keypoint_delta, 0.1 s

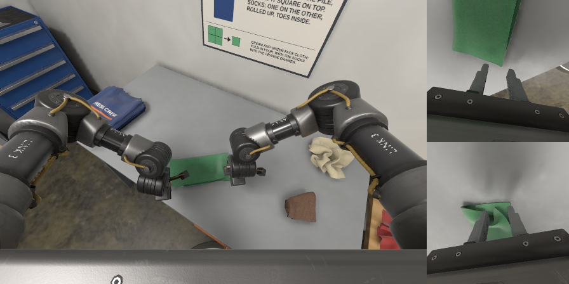R 80 686 334, -4 94 35, 11 35 -93, 36. L -180 686 280, -4 94 35, 11 35 -93, 36. Base. Head 0 54. Camera 1560, 0 81 58, 100 0 0

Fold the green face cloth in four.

R506477511502510483502502481 L493476508501502481495510483 E500500
